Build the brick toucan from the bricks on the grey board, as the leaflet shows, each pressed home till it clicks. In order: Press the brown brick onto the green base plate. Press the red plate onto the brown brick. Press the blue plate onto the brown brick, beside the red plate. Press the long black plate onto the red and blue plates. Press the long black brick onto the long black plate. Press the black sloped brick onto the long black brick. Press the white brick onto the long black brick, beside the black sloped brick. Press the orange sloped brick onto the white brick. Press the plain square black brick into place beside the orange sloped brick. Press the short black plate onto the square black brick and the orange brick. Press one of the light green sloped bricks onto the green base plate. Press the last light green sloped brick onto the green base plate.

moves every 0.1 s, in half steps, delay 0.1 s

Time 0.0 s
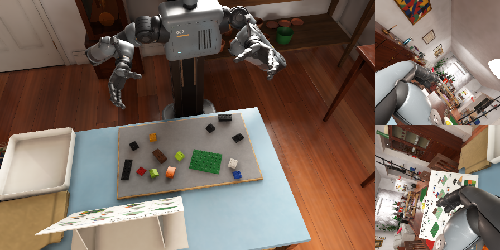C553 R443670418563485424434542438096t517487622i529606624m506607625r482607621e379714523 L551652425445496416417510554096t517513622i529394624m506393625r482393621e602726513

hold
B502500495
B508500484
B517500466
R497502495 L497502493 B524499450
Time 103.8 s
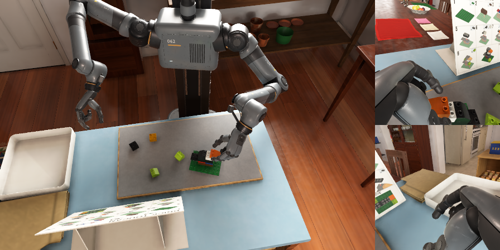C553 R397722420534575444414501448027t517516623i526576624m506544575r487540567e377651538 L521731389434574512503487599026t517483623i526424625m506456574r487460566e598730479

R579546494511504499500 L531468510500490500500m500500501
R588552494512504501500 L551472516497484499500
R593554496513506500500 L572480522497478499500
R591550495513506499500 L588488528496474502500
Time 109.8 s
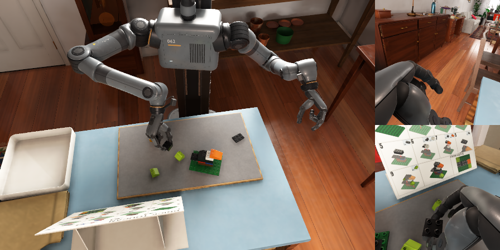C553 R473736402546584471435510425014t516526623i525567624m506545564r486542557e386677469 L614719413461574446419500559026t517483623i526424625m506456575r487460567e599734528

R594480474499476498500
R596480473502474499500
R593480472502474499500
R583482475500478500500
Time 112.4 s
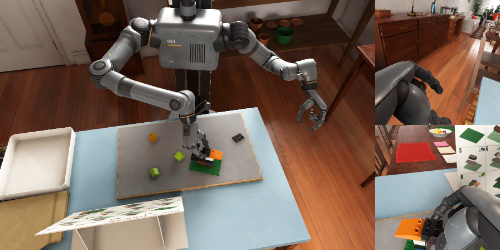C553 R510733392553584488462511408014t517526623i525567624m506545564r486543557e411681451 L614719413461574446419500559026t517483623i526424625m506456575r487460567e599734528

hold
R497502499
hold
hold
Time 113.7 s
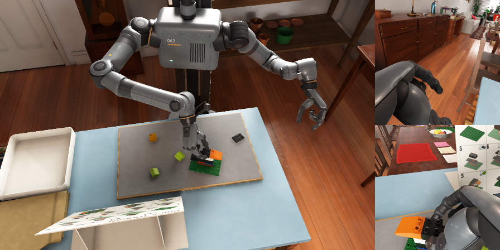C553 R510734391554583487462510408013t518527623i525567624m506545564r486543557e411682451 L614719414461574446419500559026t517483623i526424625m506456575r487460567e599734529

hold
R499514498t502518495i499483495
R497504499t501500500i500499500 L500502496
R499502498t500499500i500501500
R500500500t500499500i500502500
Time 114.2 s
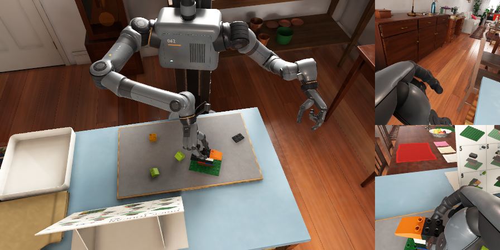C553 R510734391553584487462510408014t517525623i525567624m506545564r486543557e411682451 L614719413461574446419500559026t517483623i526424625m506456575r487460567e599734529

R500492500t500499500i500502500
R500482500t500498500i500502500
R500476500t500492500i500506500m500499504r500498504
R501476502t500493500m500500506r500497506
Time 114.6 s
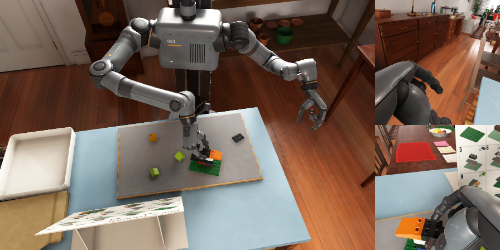C553 R510733391553584488462511408018t517523623i526570624m506545564r486543557e411681451 L614719413461574446419500559026t517483623i526424625m506456575r487460567e599734529

Rt500495500m500500506r500498507
R500494500t500499500m500500506r500499505
R500500500m500499505r500500504
Rm500499504
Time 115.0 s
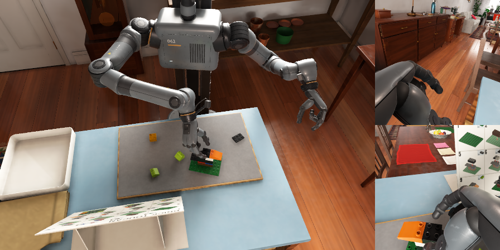C553 R510729391553584488462511408027t517517623i526575624m506545570r487540564e411679451 L614719413461574446419500559026t517483623i526424625m506456575r487460567e599734529

Rr500500502
hold
Rt500499500i500502501m500500501
Rt500493501i501509502
Rt500483501i502517502
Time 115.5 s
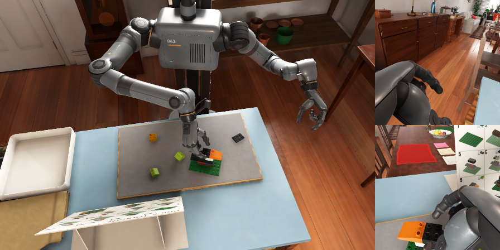C553 R510729391553584488462511408027t517516623i526577625m506544575r487540567e411679451 L614719413461574446419500559026t517483623i526424625m506456575r487460567e599734529

Rt500476500i502524499
Rt500477497i502520497
Ri501512497
Rt500493498
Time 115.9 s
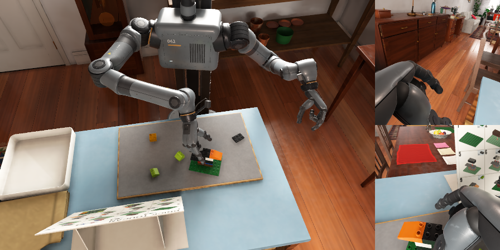C553 R510729391553584488462511408065t517492623i529602625m506544575r487540567e411679451 L614719413461574446419500559026t517483623i526424625m506456575r487460567e599734529

hold
Ri500501500
Rt500505501i500497501
R504494503500498500500t500514502i499488501
R511486508501494502500t500517499i498484500
R521474517501488506500t500515494i499487497
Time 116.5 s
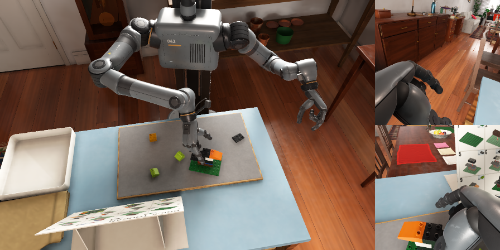C553 R510729392553584488462511408063t517493623i528600625m506544575r487540567e411679451 L614719413461574446419500559026t517483623i526424625m506456575r487460567e599734529

R530462526501480511500t500513488i499489490
R540454534502474514500t500512486i499488485
R547454540503472516500t500509491i499490489
R551464543500470515500t501506499i500494499m500500499r500500499
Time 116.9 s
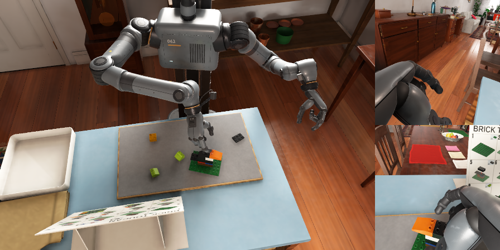C553 R516722397548588496474509404033t517512613i527581615m506544575r487540567e414675449 L614719413461574446419500559026t517483623i526424625m506456575r487460567e599734529

R550476541499470516500t500500498i500500498m500501500r500499500
R550488541499470516500t501505498i500498498m500500499r500500499
R551496543499468516500t501512495i500491495m500500497r500500498
R550506541497470517500t500500499i500500499m500500501r500500501
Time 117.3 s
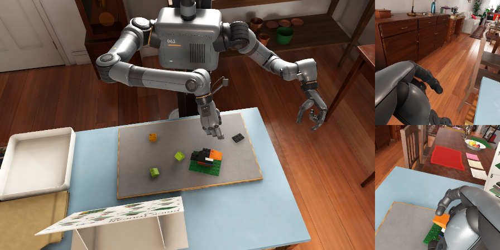C553 R527716406536593505495507400026t517517608i527576610m506544575r487540566e423670447 L614719413461574446419500559026t517483623i526424625m506456575r487460567e599734529

R547518540496472515500i500502500m500500501r500500501
R545538539495472513500t499493501
R540558534494474511500
R537576531493478510500
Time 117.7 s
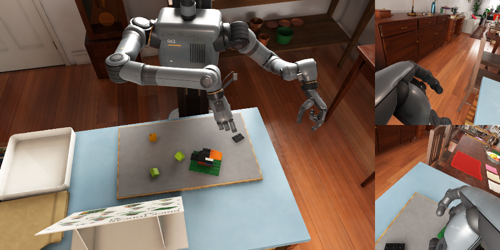C553 R536720415524597509516505401024t517519607i527575609m506544575r487540567e432669445 L614719413461574446419500559026t517483623i526424625m506456575r487460567e599734529

R533586529495480509500
R530584526497482508500
R526576523496484506500
R518554516495488504500
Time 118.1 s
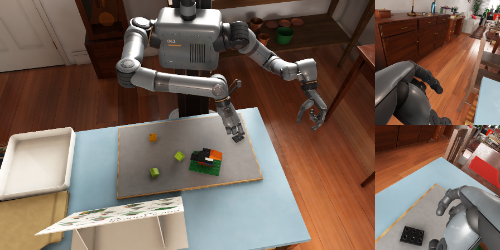C553 R544738421515599509532504405025t517518607i527575609m506544575r487540567e440675444 L614719413461574446419500559026t517483623i526424625m506456575r487460567e599734529

R512536512497492504500
R505520506498496501500
hold
R500500500
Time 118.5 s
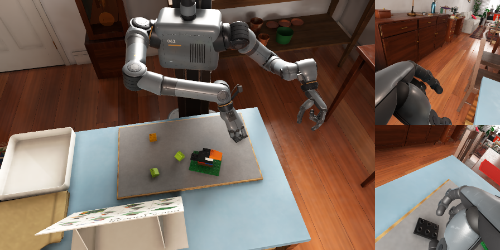C553 R547747424512599507538502407025t517518607i527575609m506544575r487540567e444679444 L614719413461574446419500559026t517483623i526424625m506456575r487460567e599734529

hold
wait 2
R505508496
R507520492
R509532491
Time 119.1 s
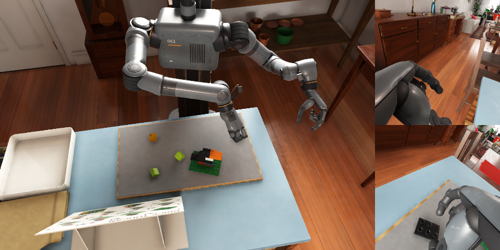C553 R547748424512599507538502407025t517518607i527575609m506544575r487540567e444679444 L614719413461574446419500559026t517483623i526424625m506456575r487460567e599734529

R509538491
R506536495
R503528496t500502500i500497500
R500516500t500505500i499495500
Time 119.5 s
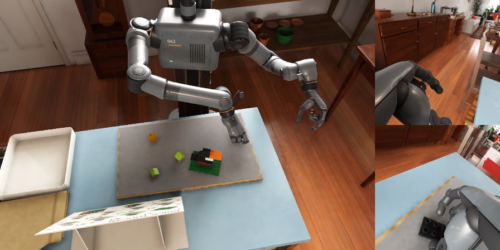C553 R549755422512599507538502408025t517518607i527575609m506544575r487540567e447683445 L614719413461574446419500559026t517483623i526424625m506456575r487460567e599734529

R500508500
Ri499495500
Rt500502500i499495500
hold
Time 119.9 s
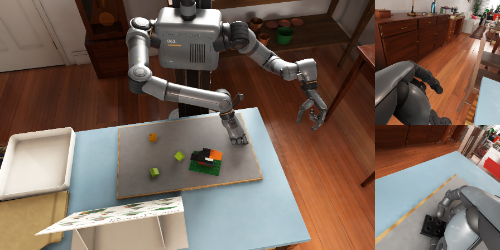C553 R549757422512599507538502408019t517522607i526571609m506544575r487540567e448684445 L614719413461574446419500559026t517483623i526424625m506456575r487460567e599734529

Rt500502500i499495500
Rt500503500i500498500
Rt500499500i500499500
Rt501502499i500498499m500500498r500500498
Rt501504499i500495498m500500497r500500497
hold
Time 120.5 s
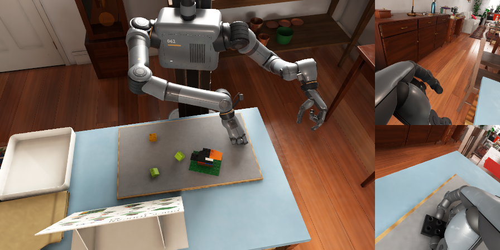C553 R549757422512599507538502408016t517523607i526567608m506544574r487540566e448684445 L614719413461574446419500559026t517483623i526424625m506456575r487460567e599734529

Rt500505499i499494498m500500497r500500497
Rt500505499m500500497r500500497
R500498500m500500497
R499492498m500500497r500500497
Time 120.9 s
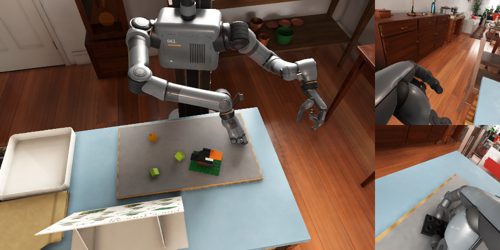C553 R549757422512599507538502408014t517525607i526567608m506544570r487540562e448684445 L614719413461574446419500559026t517483623i526424625m506456575r487460567e599734529

R496478497500502500500
R493464494500506500500m500500497r500501497
R486446489500510500500
R479430483500512500500t501503499i500496499m500500497r500501498e479470499
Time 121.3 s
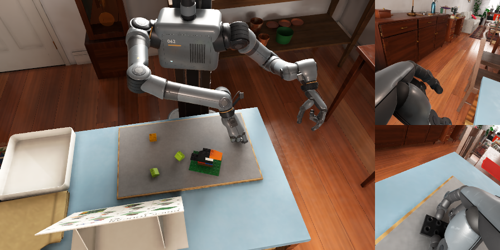C553 R548753421512599507536502407014t517525608i526566608m506544567r487540559e447681444 L614719413461574446419500559026t517483623i526424625m506456575r487460567e599734529

R472416478500516500500t501501499i500497500r500501499e475466498
R467412471501520502500i500497499m500501500r500501500
R461418469501524502500m500500502r500500501
R457432465500528500500r500500502
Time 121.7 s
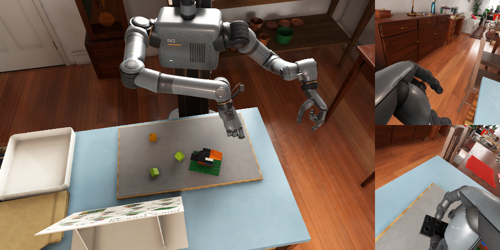C553 R543736416513599506525502403014t517525608i526566609m506544564r487542557e442674444 L614719413461574446419500559026t517483623i526424625m506456575r487460567e599733529

R453454460502530499500t500502499
R448472456502532499500t500501499
R445490453501534502500
R444500451501536502500m500500501
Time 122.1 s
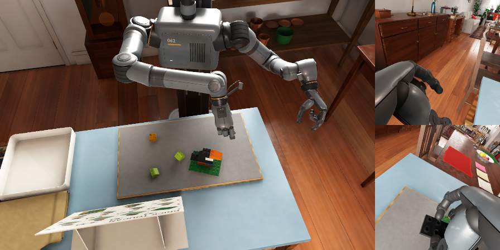C553 R533725408514599503503503400014t517525608i526566609m506544566r487542559e437668445 L614719413461574446419500559026t517483623i526424625m506456575r487460567e599733529

R443506449500538500500
R444510451500536500500
R449512457500532500500
R454512462500528500500
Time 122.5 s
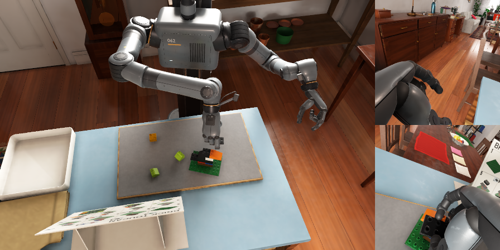C553 R521726397514599500476503403014t517524608i526566609m506544567r487542559e434667445 L614719413461574446419500559026t517483623i526424625m506456575r487460567e599733529

R468510473501520502500
R481508482501512502500
R493504494500506500500
R497500499
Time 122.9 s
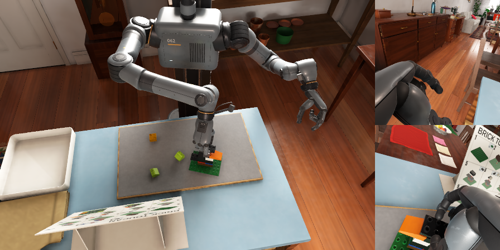C553 R513728391514599498461504408014t517524608i526566609m506544567r487542559e433668445 L614719413461574446419500559026t517483623i526424625m506456575r487460567e599733529

R500498500498500501500
hold
R500502500500500500500
R499510498506498495500
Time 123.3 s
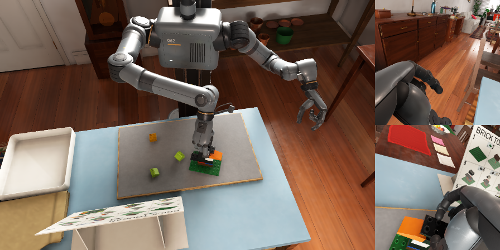C553 R513728390514599497460503408014t517524608i526566609m506544567r487542559e433668445 L614719413461574446419500559026t517483623i526424625m506456575r487460567e599733529

R498516496511494490500
R498512496508496494500
R497508499
R500504500
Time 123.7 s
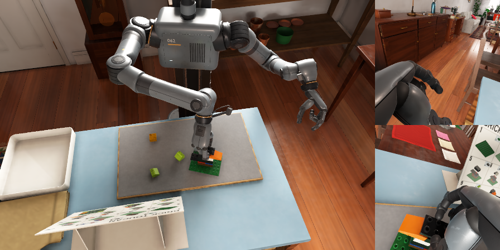C553 R513731390518598503462510408014t517524608i526566609m506544567r487542559e431671445 L614719413461574446419500559026t517483623i526424625m506456575r487460567e599733529

hold
R499502498
hold
R497502499
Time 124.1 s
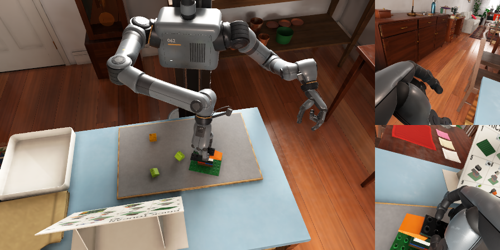C553 R513731390518598503462510408014t517524608i526566609m506544567r487542559e431671445 L614719413461574446419500559026t517483623i526424625m506456575r487460567e599733529

R497502499
hold
hold
R500500500
R501496502t500502499i500497499
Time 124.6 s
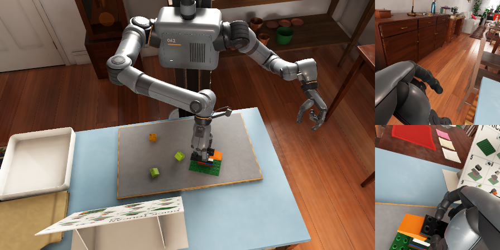C553 R512732390518598503462510408014t517525608i526566609m506544567r487542559e431671445 L614719413461574446419500559026t517483623i526424625m506456575r487460567e599733529

Rt500501499
hold
R501500502
Rr500500501
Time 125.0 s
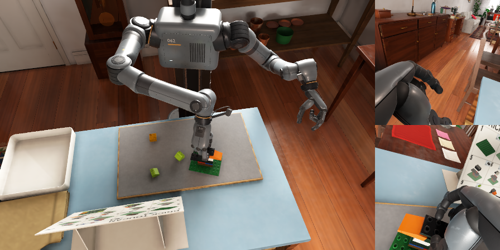C553 R513731390518598503462510408014t517524607i526566609m506544567r487542559e431671445 L614719413461574446419500559026t517483623i526424625m506456575r487460567e599733529

R500502500
R498502501
R500502500
R499502498
hold
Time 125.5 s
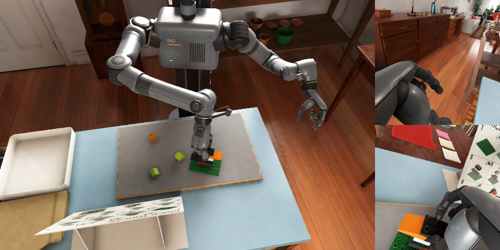C553 R513732390518598503462510408014t517524607i526566609m506544567r487542560e431671445 L614719413461574446419500559026t517483623i526424625m506456575r487460567e599733529

R498502501
hold
hold
R499502498t500502499
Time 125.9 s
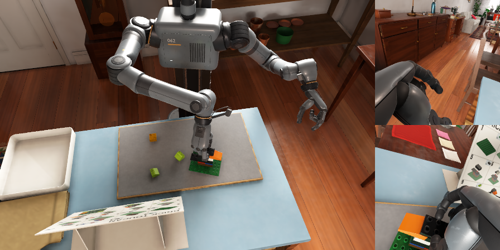C553 R512732390518598503462510408014t517524607i526566609m506544567r487542560e431671445 L614719413461574446419500559026t517483623i526424625m506456575r487460567e599733529

Rt500503499i500496499m500500499r500500499
Rm500500498r500500498
Rt501504498i500495498m500500497r500501497
Rt501506497i500493497
R500506500t501512496i499488495
R499510498t502515494i499484492m500501500
